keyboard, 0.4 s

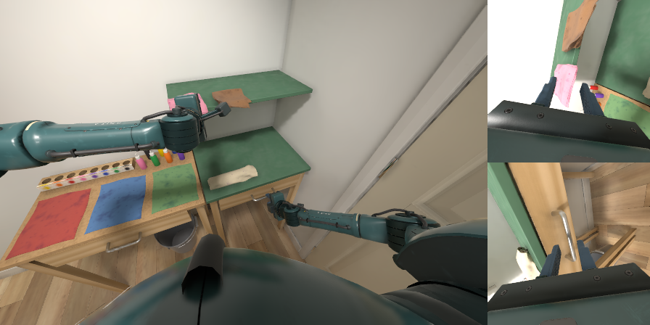R 123 683 429, -27 64 72, 23 77 -60, 32. L -136 238 452, -9 30 95, 11 95 -29, 46. Base. Head -10 45. Camera 1438, 0 71 71, 100 0 0

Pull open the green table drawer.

R> a5 f15 w16
